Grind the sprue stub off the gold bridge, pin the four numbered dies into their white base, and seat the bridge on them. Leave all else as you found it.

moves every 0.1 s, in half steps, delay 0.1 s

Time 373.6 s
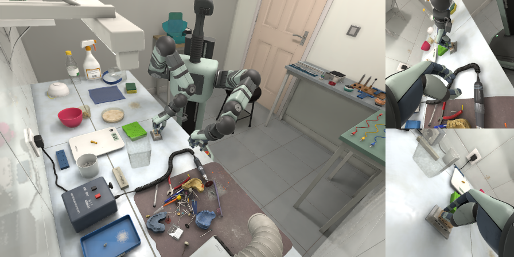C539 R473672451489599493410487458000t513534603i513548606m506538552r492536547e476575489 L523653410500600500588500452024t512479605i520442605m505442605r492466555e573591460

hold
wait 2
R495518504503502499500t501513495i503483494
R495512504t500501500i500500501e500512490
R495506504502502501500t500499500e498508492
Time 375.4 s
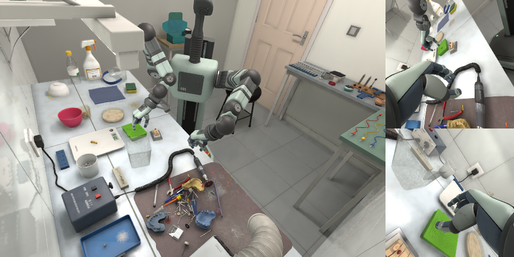C539 R449661444491599493423489437031t512509604i512569605m506537561r492534555e450566498 L523653410500600500588500452024t512479605i520442605m505442605r492466555e573591460

R397498470500462500500
R397500470500462500500
R397498470500460500500
R398498471500460500500
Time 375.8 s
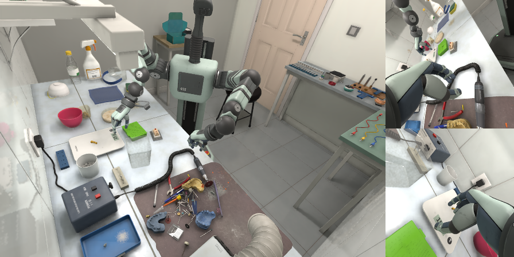C539 R428661437494599491443489419033t513508604i512570605m506536562r492533555e423571508 L522653410500600500588500452024t512479605i520442605m505442605r492466555e573591460

R401500471500462500500
R407510473500468500500
R419518476500474500500
R442524482499482502500
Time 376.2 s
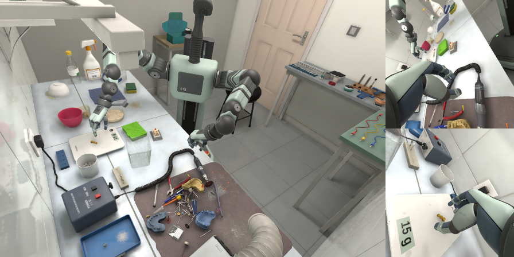C539 R407662431497599490466490407033t513508604i512570605m506536562r492533555e405581519 L522653410500600500588500452024t512479605i520442605m505442605r492466555e573591460

R464522489499490502500
R483512496
hold
hold
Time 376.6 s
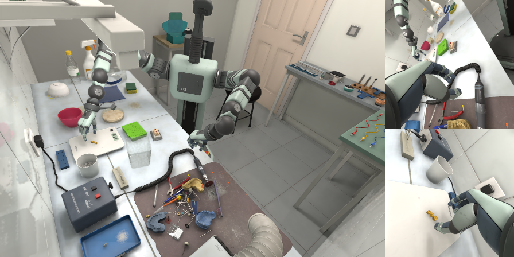C539 R398666428498599490474489404033t513508604i512570605m506536562r492533555e401587519 L522653410500600500588500452024t512479605i520442605m505442605r492466555e573591460

hold
hold
hold
R506498502
hold
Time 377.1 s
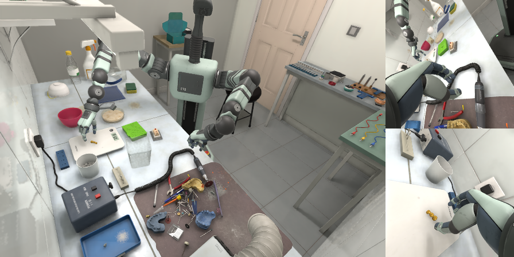C539 R398666428497599490474489404033t513508604i512570605m506536562r492533555e401587519 L522653410500600500588500452024t512479605i520442605m505442605r492466555e573591460

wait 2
Ri500501500
Rt500496501i500505501
Rt500490501i500512501
Rt500485499i500515499
Rt500486498i500513498
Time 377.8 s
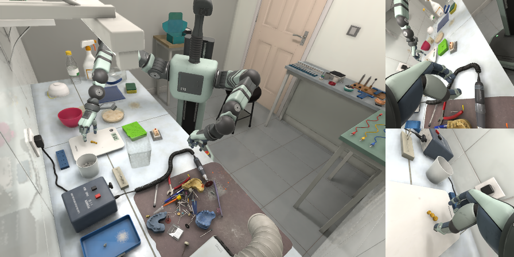C539 R398666428497599490474489404037t513506605i512574606m506536562r492533555e401587519 L522653410500600500588500452024t512479605i520442605m505442605r492466555e573591460

Ri501507498
hold
hold
hold
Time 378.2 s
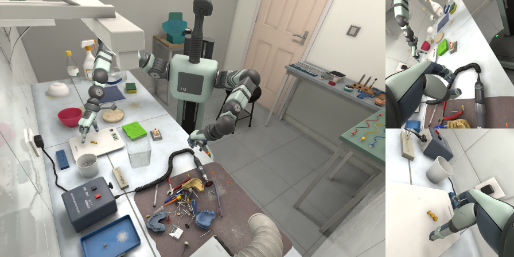C539 R398666428497599490474489404060t512490603i513589604m506536562r492533555e401587519 L522653410500600500588500452024t512479605i520442605m505442605r492466555e573591460

R503502502t500507501i500497501
R503508502t500510499i499494502
R503510502t500512494i499491499
R501508503t500512488i500489494
R501506503t500511488i500489489
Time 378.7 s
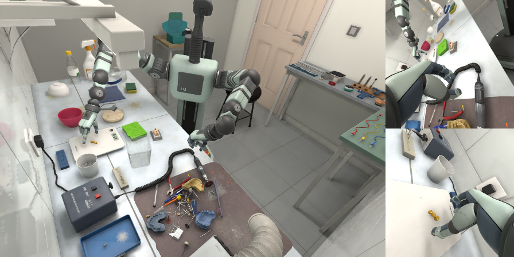C539 R399668428497599490474489404048t513500603i512583605m506536562r492533555e401587518 L522653410500600500588500452024t512479605i520442605m505442605r492466555e573591460

R502506501t500510492i500491488
R503506502t501510496i501491492
R503506502t501509498i501491496
R501506503t501505499i501490499
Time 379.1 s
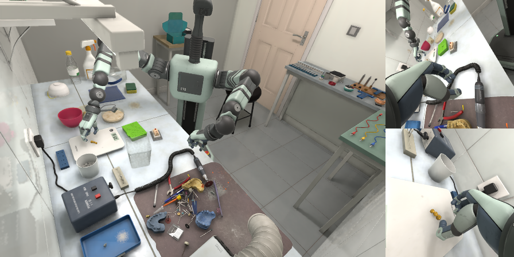C539 R399670428497599490474489404027t513513591i513569593m506536562r492533555e401588518 L522653410500600500588500452024t512479605i520442605m505442605r492466555e573591460

R501506503i500495500
R502506501i501495500
R503508502
R503506502500498500500t500501500
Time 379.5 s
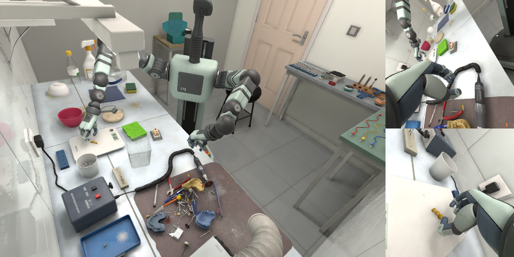C539 R399671428497599490474489404018t514518590i514560592m506536562r492533555e401589517 L522653410500600500588500452024t512479605i520442605m505442605r492466555e573591460

R503506502t500499500
Rt500502500i500496499r500500499
Rt500501500i499500500r500501500
Ri500499500
